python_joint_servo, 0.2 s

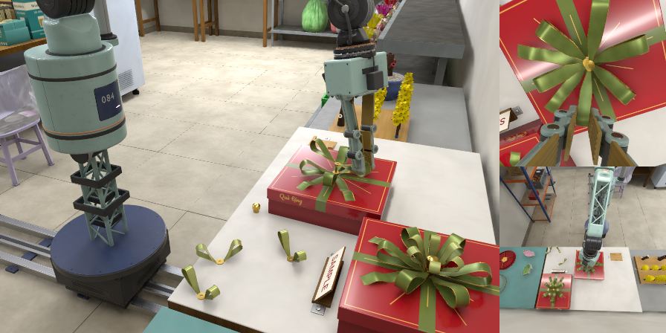R joints 10 59 72 -10 36 29, 1050 -212 145, 21 -13 -97, 53 85 0, 19. Torso joints 227. Base. Camera 1130 -1101 600, -34 81 -48, 93 38 -1
arm.servo_j([0.174, 1.032, 1.261, -0.166, 0.620, 0.505])
arm.gripper.move(0.019)
torso.move(0.227)
base.move(0.000, 0.000, 0.000)

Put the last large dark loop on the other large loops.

arm.servo_j([0.177, 1.036, 1.265, -0.167, 0.614, 0.504])
arm.gripper.move(0.018)
